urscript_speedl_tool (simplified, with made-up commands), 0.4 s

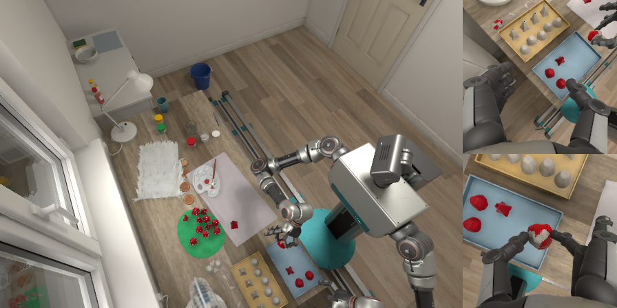R 255 1428 341, -28 88 -38, -82 -1 58, 34, tips 0 -27 145, 23 92 138, 0 25 146, -23 92 138. L 369 1331 92, -57 79 23, 32 -5 95, 89, tips 0 54 145, 23 -52 147, 0 -52 147, -23 -52 147. Base. Camera 1523, 0 86 52, 100 0 0

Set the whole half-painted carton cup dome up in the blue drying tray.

right: speedl(in_tool([-0.008, -0.170, 0.074, 0.24, -0.04, -0.45]), a=5)
right: rq_move(215)
right: set_thumb([0.000, 0.000, 0.000])
right: set_index([0.000, 0.000, 0.000])
right: set_middle([0.000, 0.000, 0.000])
right: set_ring([0.000, 0.000, 0.000])
left: speedl(in_tool([0.000, 0.000, 0.000, 0.00, 0.00, 0.00]), a=5)
left: rq_move(75)
left: set_thumb([0.000, 0.000, 0.000])
left: set_index([0.000, 0.000, 0.000])
left: set_middle([0.000, 0.000, 0.000])
left: set_ring([0.000, 0.000, 0.000])
set_base([0.000, 0.000, 0.000])
